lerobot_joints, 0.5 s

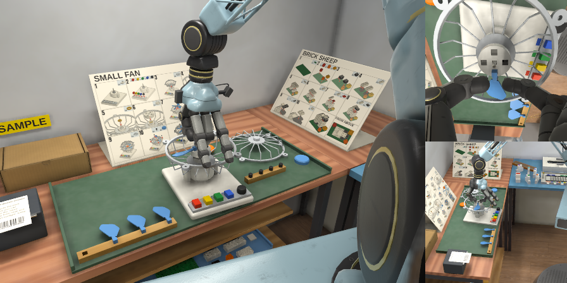R joints 33 48 44 105 -40 43 -159, 716 23 148, 1 9 -100, -98 -20 -3, 18, tips 0 -22 157, 30 124 157, 0 19 160, -30 119 162. Torso joints 571. Camera -49 235 566, 84 -29 -46, -32 -95 1
{"j1.pos": 32.6, "j2.pos": 48.2, "j3.pos": 44.3, "j4.pos": 105.4, "j5.pos": -40.4, "j6.pos": 42.6, "j7.pos": -159.4, "grip.pos": 12, "thumb_x.pos": 0.0, "thumb_y.pos": -21.9, "thumb_z.pos": 157.4, "index_x.pos": 30.3, "index_y.pos": 124.4, "index_z.pos": 157.0, "middle_x.pos": 0.0, "middle_y.pos": 19.3, "middle_z.pos": 160.0, "ring_x.pos": -30.3, "ring_y.pos": 118.7, "ring_z.pos": 162.1, "t1.pos": 570.8}

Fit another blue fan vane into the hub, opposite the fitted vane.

{"j1.pos": 23.7, "j2.pos": 39.6, "j3.pos": 39.4, "j4.pos": 113.4, "j5.pos": -35.2, "j6.pos": 36.9, "j7.pos": -132.7, "grip.pos": 12, "thumb_x.pos": 0.0, "thumb_y.pos": -21.9, "thumb_z.pos": 157.5, "index_x.pos": 30.3, "index_y.pos": 124.3, "index_z.pos": 157.1, "middle_x.pos": 0.0, "middle_y.pos": 18.8, "middle_z.pos": 159.9, "ring_x.pos": -30.3, "ring_y.pos": 124.4, "ring_z.pos": 156.5, "t1.pos": 570.7}
